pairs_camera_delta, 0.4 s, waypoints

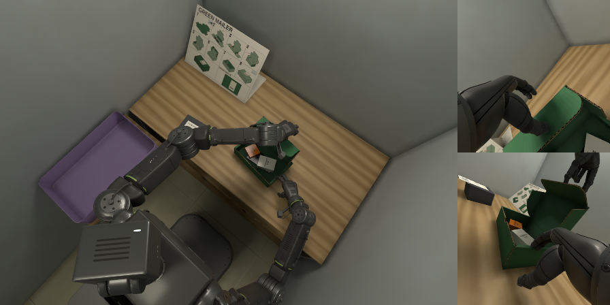R 221 148 1143, -27 0 96, -4 -100 -1, 60, tips 12 3 105, 20 75 106, 6 76 106, -8 34 55, -18 33 51. L 229 -59 1025, 9 25 97, -82 57 -7, 56, tips 12 -5 104, 19 -74 105, 5 -74 105, -8 -33 55, -18 -33 50. Base. Camera 1223, 1 -32 -95

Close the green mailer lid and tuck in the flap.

R: position x=-1 y=+2 z=+6 rotation rx=-1.3 ry=-0.1 rz=+0.0 grip=-3 thumb thumb_x=+0 thumb_y=+0 thumb_z=+0 index index_x=+1 index_y=+0 index_z=+0 middle middle_x=-2 middle_y=-6 middle_z=+0 ring ring_x=+0 ring_y=+0 ring_z=-1 little little_x=+0 little_y=+0 little_z=+0 | L: position x=-31 y=+42 z=+47 rotation rx=-0.6 ry=-0.2 rz=+0.1 thumb thumb_x=+0 thumb_y=+0 thumb_z=+0 middle middle_x=+0 middle_y=+0 middle_z=+0 ring ring_x=+0 ring_y=+0 ring_z=-1 little little_x=+0 little_y=+0 little_z=-1 | base forward=+0 left=+0 turn_left=+0.0
